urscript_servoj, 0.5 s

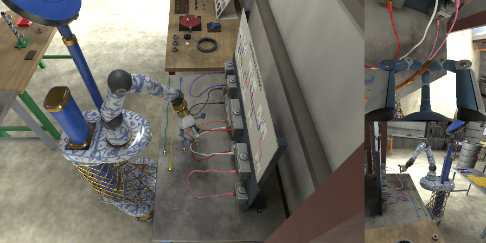R joints 35 19 52 129 101 -57 7, 489 -83 223, 38 -59 -72, -52 -78 36, 13, tips 0 -15 131, 13 7 129, -11 8 132. Torso joints 572. Base. Camera 475 -745 1305, -4 59 -81, 100 3 -3
servoj([0.6145, 0.3352, 0.9028, 2.2446, 1.7687, -1.0022, 0.1145])
rq_move(232)
set_thumb([0.000, -0.015, 0.131])
set_index([0.013, 0.007, 0.129])
set_middle([-0.011, 0.008, 0.132])
set_torso([0.572])
set_base([0.000, 0.000, 0.0000])

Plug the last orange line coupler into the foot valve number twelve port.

servoj([0.6101, 0.3366, 1.0271, 2.1779, 1.7503, -0.8744, -0.1375])
rq_move(254)
set_thumb([0.000, -0.010, 0.129])
set_index([0.013, 0.008, 0.130])
set_middle([-0.005, 0.000, 0.126])
set_base([0.000, 0.000, -0.0001])
